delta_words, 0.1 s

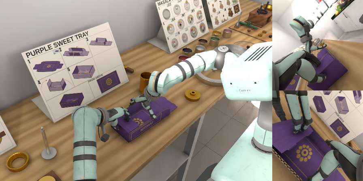R 63 757 751, 16 97 -18, -69 24 68, 81, tips 13 -32 88, 18 110 90, 3 111 91. L -20 727 672, 26 93 26, -66 37 -66, 32, tips 12 -17 104, 18 -61 105, 3 -62 106. Base. Camera 784, 3 64 77, 100 -4 0

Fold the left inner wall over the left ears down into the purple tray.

R right 1 down 9 away 1 tipaway 1t498507506i501498501m500499500 L down 1 away 1 tipaway 0 close 1t500499500i500500500m500501500 B500500500
